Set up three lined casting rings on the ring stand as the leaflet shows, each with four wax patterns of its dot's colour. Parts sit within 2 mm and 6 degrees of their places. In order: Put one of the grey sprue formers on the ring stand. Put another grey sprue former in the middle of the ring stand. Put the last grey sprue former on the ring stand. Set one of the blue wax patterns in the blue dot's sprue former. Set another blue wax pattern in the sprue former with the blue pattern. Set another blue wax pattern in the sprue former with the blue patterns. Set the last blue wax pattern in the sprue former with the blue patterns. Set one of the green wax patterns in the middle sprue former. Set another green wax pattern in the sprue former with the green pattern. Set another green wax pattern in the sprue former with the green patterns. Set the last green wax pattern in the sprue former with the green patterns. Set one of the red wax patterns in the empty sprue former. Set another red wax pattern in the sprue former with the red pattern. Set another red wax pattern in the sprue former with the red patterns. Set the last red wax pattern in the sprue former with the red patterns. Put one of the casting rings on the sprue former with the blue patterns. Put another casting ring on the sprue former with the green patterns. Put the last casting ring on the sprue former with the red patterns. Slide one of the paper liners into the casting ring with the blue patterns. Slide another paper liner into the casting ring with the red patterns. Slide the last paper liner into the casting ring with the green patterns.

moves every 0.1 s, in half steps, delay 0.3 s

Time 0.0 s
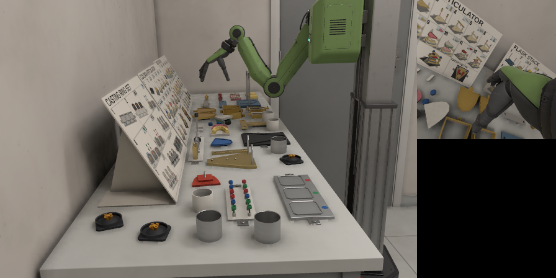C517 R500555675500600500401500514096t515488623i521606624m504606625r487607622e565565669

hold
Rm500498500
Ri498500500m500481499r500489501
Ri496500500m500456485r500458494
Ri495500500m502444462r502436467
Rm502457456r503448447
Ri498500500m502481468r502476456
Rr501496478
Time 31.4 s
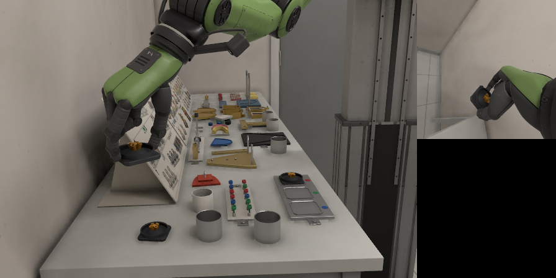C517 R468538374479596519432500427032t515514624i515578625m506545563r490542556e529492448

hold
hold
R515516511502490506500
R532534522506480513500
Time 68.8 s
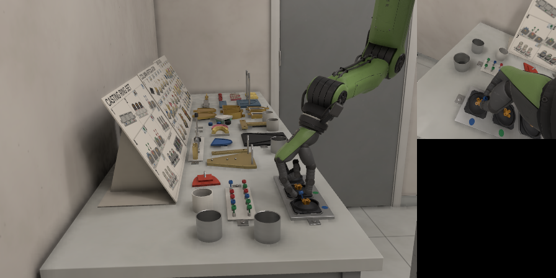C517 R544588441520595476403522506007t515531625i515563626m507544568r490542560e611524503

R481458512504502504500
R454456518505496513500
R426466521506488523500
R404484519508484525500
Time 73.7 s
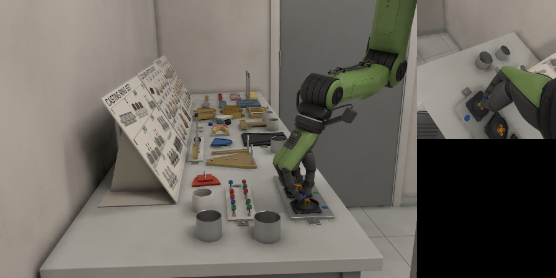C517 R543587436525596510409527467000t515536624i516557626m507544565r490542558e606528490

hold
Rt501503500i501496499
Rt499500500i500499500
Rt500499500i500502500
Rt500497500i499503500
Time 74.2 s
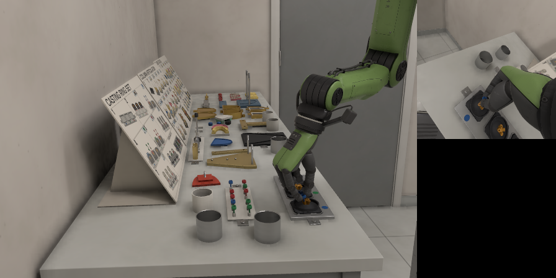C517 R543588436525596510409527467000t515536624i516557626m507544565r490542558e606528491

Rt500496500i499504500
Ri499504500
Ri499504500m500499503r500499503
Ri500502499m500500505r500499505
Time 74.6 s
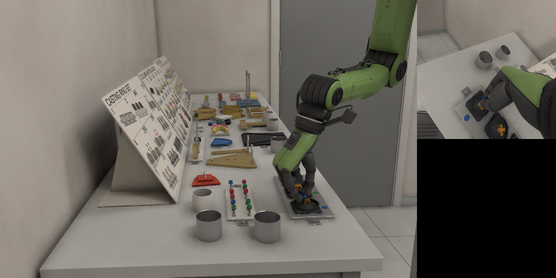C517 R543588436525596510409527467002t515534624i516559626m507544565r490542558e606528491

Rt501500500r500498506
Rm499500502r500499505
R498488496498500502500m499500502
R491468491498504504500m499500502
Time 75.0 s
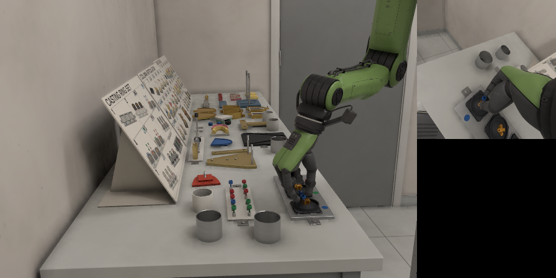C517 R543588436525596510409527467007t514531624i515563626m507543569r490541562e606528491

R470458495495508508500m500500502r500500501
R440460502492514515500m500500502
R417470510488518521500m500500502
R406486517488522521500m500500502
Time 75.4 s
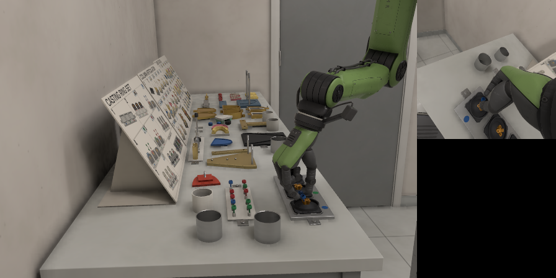C517 R542583435524597508408525469007t515531624i515563625m506543571r490540565e605528491

R403500523488522519500
R403510525488522517500
R413526524487520513500
R432544519485518509500
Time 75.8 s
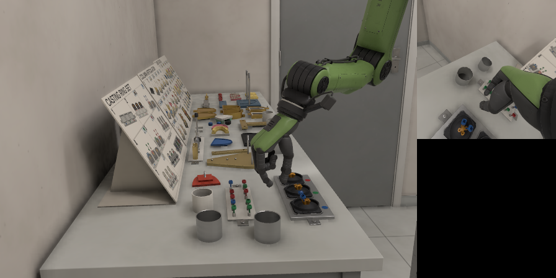C517 R524579437510599498402510481007t515531624i515563625m506543574r490540566e594526496

R456552514489512505500
R481546510496502502500
R496530504
R500514502
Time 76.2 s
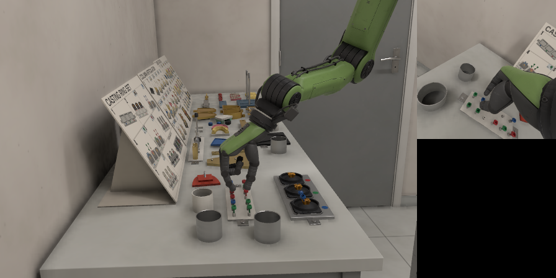C517 R507586440502599487400501494007t515531624i515563625m506543574r490540566e586525495

hold
hold
hold
Rt500505500i500496500
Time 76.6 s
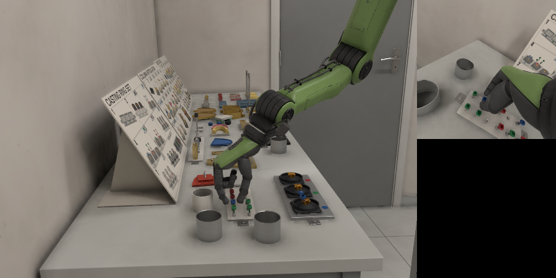C517 R506591441501599486400500494007t515531624i515563625m506543574r490540566e586525494

hold
Rt500505500i500496500
Rt500505500i501496500
Ri501496500
Rt500501499i500499499
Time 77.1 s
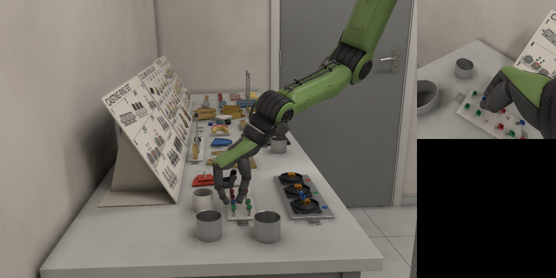C517 R506591441501599486400500494001t515535624i516560625m506543574r490540566e586525494

Rt500505498i500495498m500500499r500500498
Rt500506498i500494498m500500497r500500497
R500490500500500502500
R502468500502498502500t501506498m500500497r500500497
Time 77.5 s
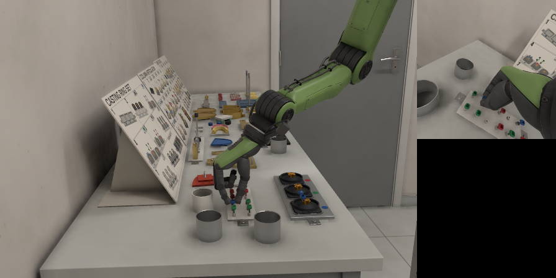C517 R506591441501599486400500494000t515537625i516559625m506543574r490540566e586525494

R519454496506488505500i501495498m500500497r500500497
R545448488513468509500m500500497
R572456485517456512500m500500497r500500497
R588468481517450510500
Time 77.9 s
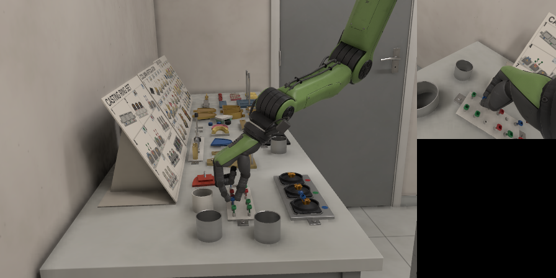C517 R506587441500599487400499492000t515537624i516558625m506544571r490540562e587524497

R597480477517450510500m500500497r500501498
R599486478517452508500
R601492478515454508500
R602498480513456507500
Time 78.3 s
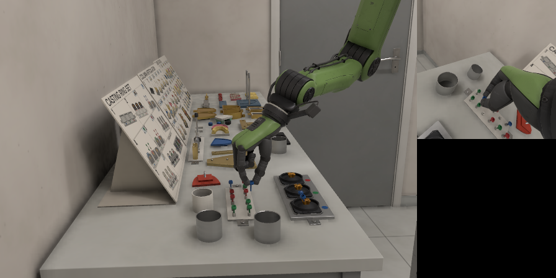C517 R521578438494600499408494461000t515537624i516558625m506544568r490541559e599524502

R594508483513460507500
R577524490516464506500
R549536495514474503500
R518538502
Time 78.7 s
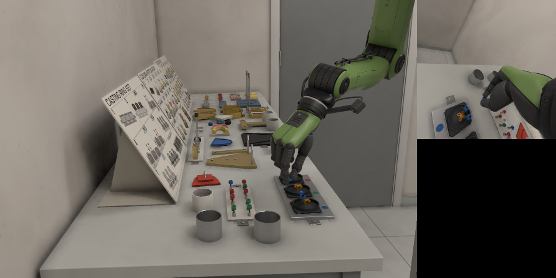C517 R542577435487599507427495432000t515537624i516558625m506544566r490541558e617524501

R502528502
R498514502
hold
hold
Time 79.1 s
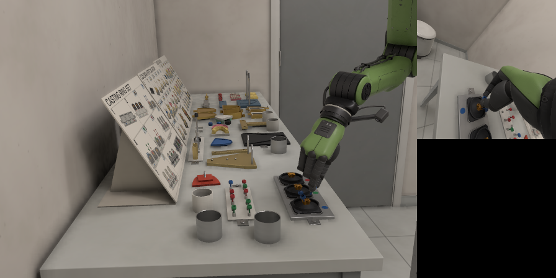C517 R549584435483598512438499422000t515537624i516558625m506544566r490541558e623524499

R500502500
R500504502500500500500
R498506504
R498506504
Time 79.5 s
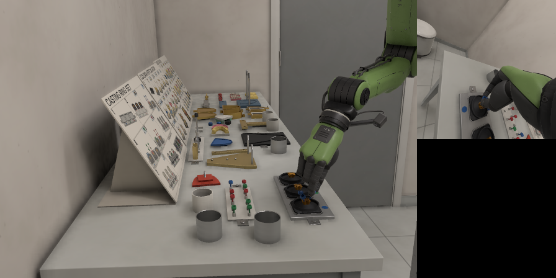C517 R549585435483598512438499422000t515537624i516558625m506544566r490541558e623524499

R498506502
R500506500
R500504500
hold
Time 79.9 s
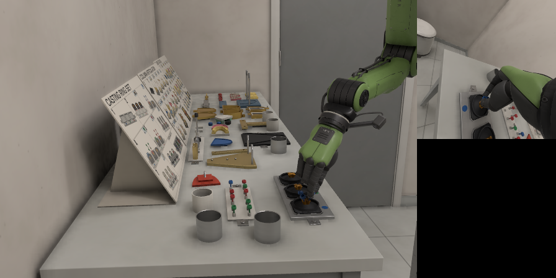C517 R549586436483598512438499422000t515537624i516558625m506544566r490541558e622524499

hold
R498500500
R498502500
hold
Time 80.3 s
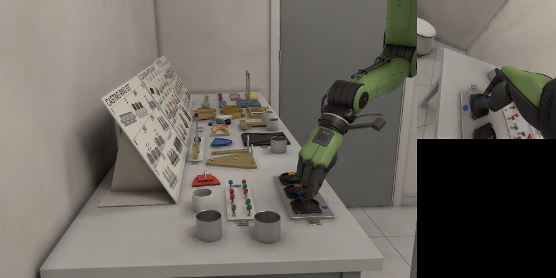C517 R549587436483598512438499422000t515537624i516558625m506544566r490541558e622524499

hold
hold
R500500500
R500502500
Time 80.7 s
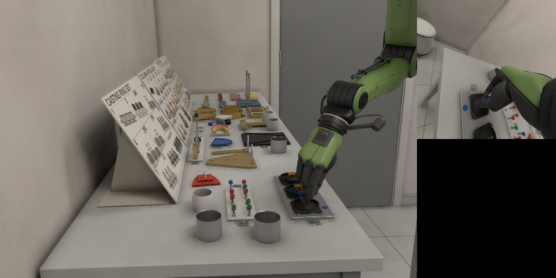C517 R549587436483598512438499422000t515537624i516558625m506544566r490541558e622524499

R500504502t502506499m500501500r500501500
hold
hold
R500502500
hold
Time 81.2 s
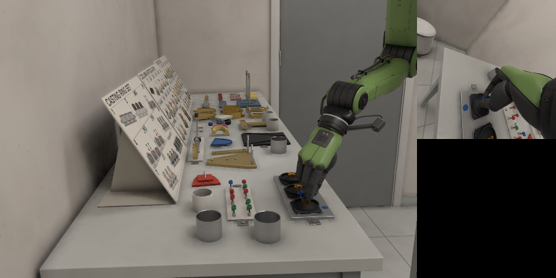C517 R549587436483598512438499422000t516537624i516558625m506544566r490542558e622524499

hold
Rt500504498i500496499
Rt500501500i500499500
Rt500499500i500501500
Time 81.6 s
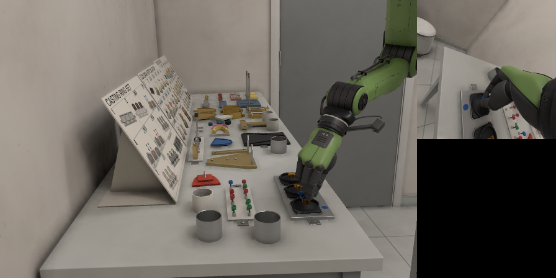C517 R549588436483598512438499422000t516538625i516558625m507545566r490542558e622524499

Rt500498500i500502500
Rt500497500i500503500
Rt500497500i499503500
Rt500495500i500502500m500500501r500500501
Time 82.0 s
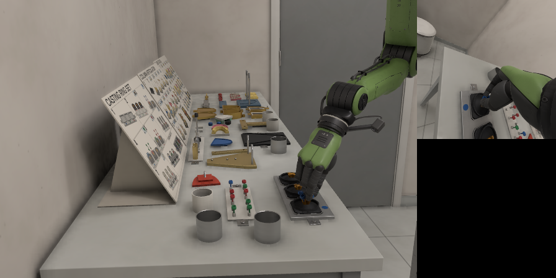C517 R549588436483598512438499422001t516536625i516559625m507545566r490542558e622524499

Rm500500502r500499504
R500496500498502500500m500499506r500499505
R500476498496504498500t499499500r500499505
R496454500496508498500i499500500m500499505r500499504
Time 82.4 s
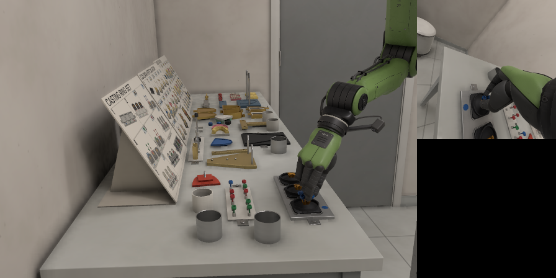C517 R549588436483598512438499422006t516532625i516562625m507545566r490542559e622524499

R468454523494520495500m500500503
R435468550494532495500
R413484564495540493500m500500502
R407494569495546493500
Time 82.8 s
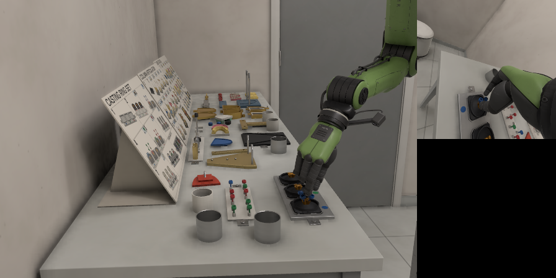C517 R548581436485598511434498425007t515531625i516563625m507543572r490541565e619523503

R407500571495548493500
R407502569494552495500
R407506569492554497500
R409514571492554499500
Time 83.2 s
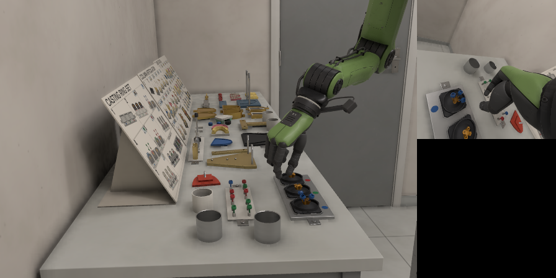C517 R533579448492599510416499445007t515530625i515563625m507543574r490540566e605520511

R421530565488554499500
R437544552486548497500
R463546530
R487540509496502500500
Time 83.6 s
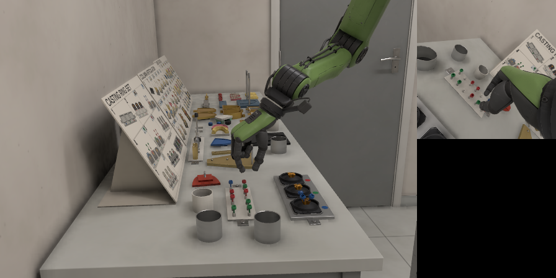C517 R512582464498600505401499486007t515530625i515563625m507543574r490540566e588516516

R498522502
R500506502
hold
R500500500
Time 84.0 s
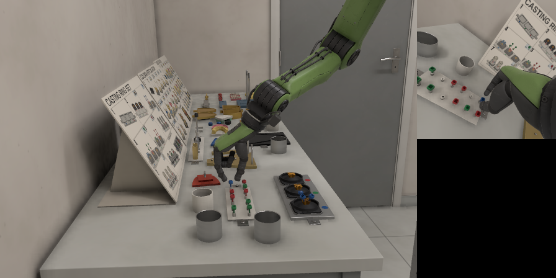C517 R506591469500600500400500501007t515530625i515563625m507543574r490540566e585517512

Rt500505500i500496500
Rt500506500
Ri501495500
Rt500505500i501495500
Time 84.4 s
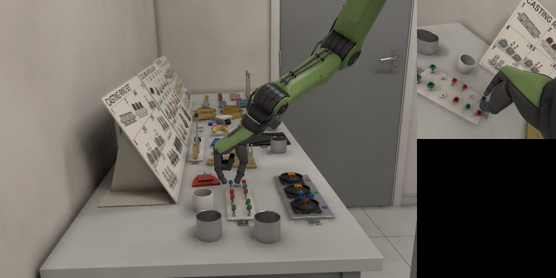C517 R506591469500600500400500501007t515531625i515563625m507543574r490540566e585517512

Rt500505500i501495500
Rt500503499i500497499m500500499
Rt501507497i501494497m500500497r500500498
Rr500500497
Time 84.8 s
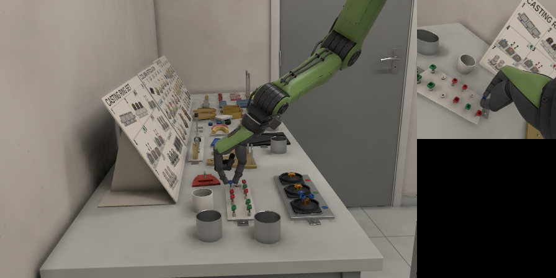C517 R506591469500600500400500501000t515536625i516558626m507543574r490540566e585517512

R500496500t501509498i501492498m500500497
R502478498502500502500m500500497r500500497
R509456495502494504500m500500497r500500497
R534448481499476508500
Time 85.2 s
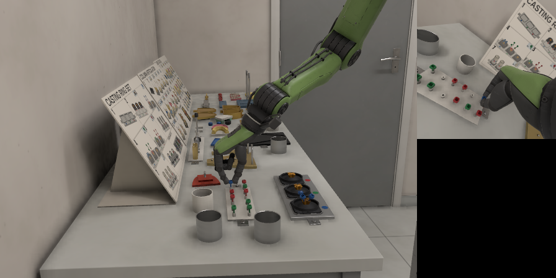C517 R506591469500600500400500501000t515537624i516557625m507543572r490541564e585517512

R563454468497456512500m500500497r500501497
R584464460493446513500
R593476455491444513500
R597486451488448515500m500501498r500501499
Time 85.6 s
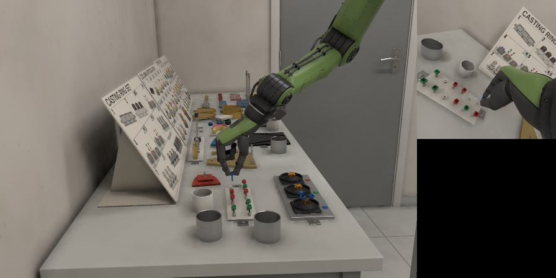C517 R510583466496600500401496489000t515537625i516557626m507544569r490541560e589513521

R599490450486452515500
R601494452484458519500
R599500454482464520500
R587514454484476521500
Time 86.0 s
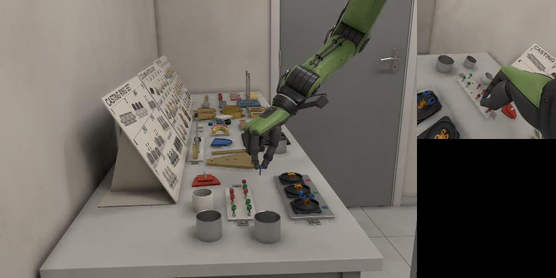C517 R529578456487599490414483452000t515537625i516557626m507544566r490542558e602509527

R569528457488488519500
R535536469493498511500
R508534485495502506500
R496520498
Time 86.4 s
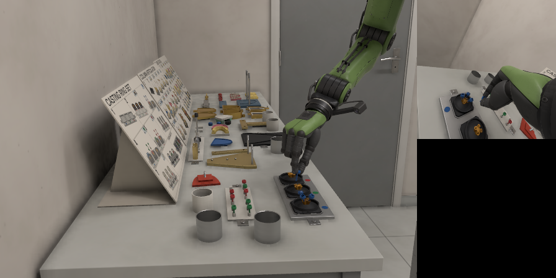C517 R547579445476594475430466438000t515537625i516557626m507545565r490542558e622513521

hold
R500500502500500498500
hold
hold
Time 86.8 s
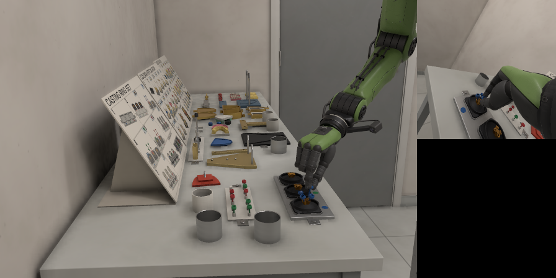C517 R549585442472592473431461439000t515537625i516557626m507545565r490542558e624515516

R500502498
R498506500
R498508500500500500500
R498506498
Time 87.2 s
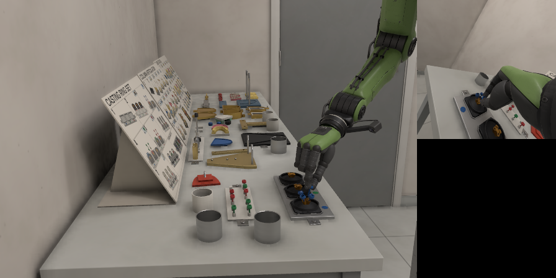C517 R549585442473592473431462439000t515537625i516557626m507545565r490542558e624515516

R500506496500502500500
R500506498
hold
hold
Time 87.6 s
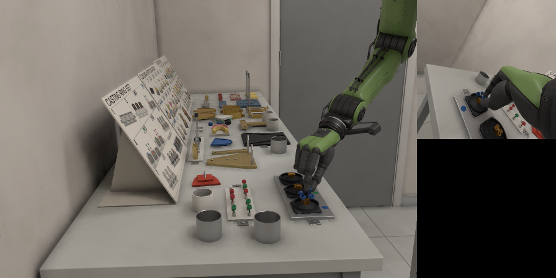C517 R549586442472592473431461439000t515537625i516557626m507545565r490542558e624516515

R500500500
hold
hold
R500502500
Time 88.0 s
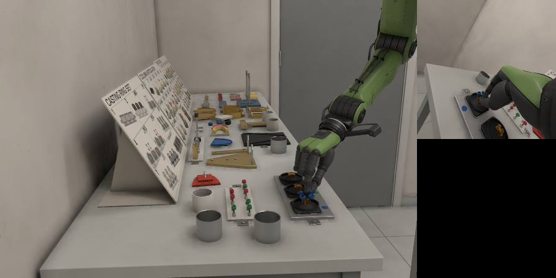C517 R549587441472592473430462439000t515537625i516557626m507545565r490542558e624516515

R498504498
R498506498
hold
hold
hold
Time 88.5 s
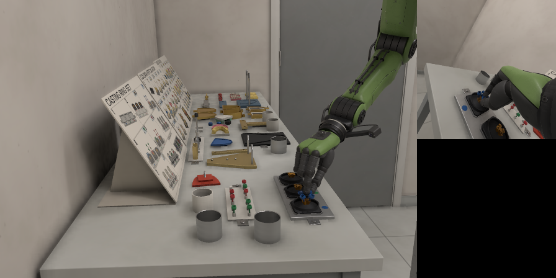C517 R549588441472592473430462440000t515537625i516557626m507545565r490542558e624517514

hold
Rt501504499i501496499
Rt500499500i500499500
Rt500498500i500501500
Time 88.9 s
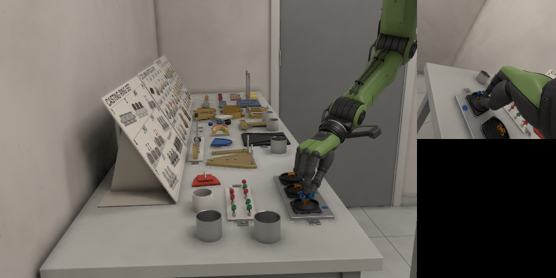C517 R549588441472592473430462440000t515537625i516557626m507545565r490542558e624517514

Rt500497500i500503500
Rt500497500i499504500
Rt500495500i499506500m500500502r500499502
Ri499503499m500501503r500499505
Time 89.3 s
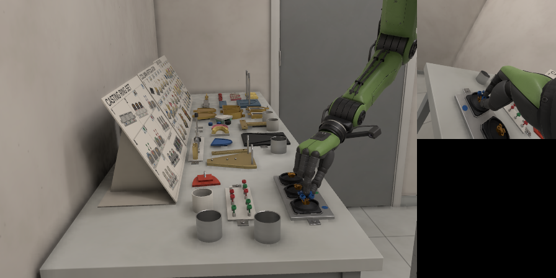C517 R549588441472592473430462440002t515535625i516559626m507545565r490542558e624517514

Rt500498499m500499506r500499505
Rr500499505
Rm499500503r500499504
R502490502500498500500m499500502
